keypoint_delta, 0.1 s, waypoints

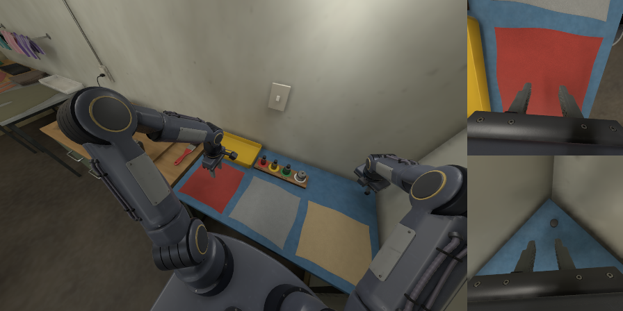R 596 625 362, 39 91 15, 35 0 -94, 31. L -80 587 416, 0 100 0, -46 0 -89, 45. Base. Camera 1540, 0 76 66, 100 0 0

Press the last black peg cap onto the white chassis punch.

R540523497505499497500499495 L500500500500500500498500501 B500500500
